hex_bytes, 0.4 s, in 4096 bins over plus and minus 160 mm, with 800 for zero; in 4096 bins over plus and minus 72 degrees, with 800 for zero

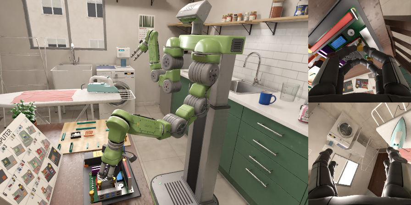R -128 150 1650, -45 62 64, -54 39 -75, 126, tips 18 -74 147, 18 74 147, -18 74 147, -18 -74 147. L -158 541 601, -19 98 3, -27 -3 -96, 12, tips 18 15 146, 18 -14 146, -18 -5 143, -18 7 144. Base. Camera 1381, 1 34 94, 100 -4 0

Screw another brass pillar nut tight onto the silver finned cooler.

80080080080080080000080080080080080080080080080080080080085175E7EE90E7DAD83FFF800800800800800800800800800800800800800800800
